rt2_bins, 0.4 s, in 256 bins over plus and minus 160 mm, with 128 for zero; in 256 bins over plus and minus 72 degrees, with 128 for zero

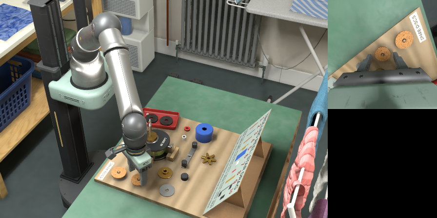R 494 -420 60, 0 0 -100, -86 52 0, 63. Camera 992 -1269 1190, -32 69 -65, 91 42 -1

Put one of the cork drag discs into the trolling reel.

0 129 131 112 128 128 128 108
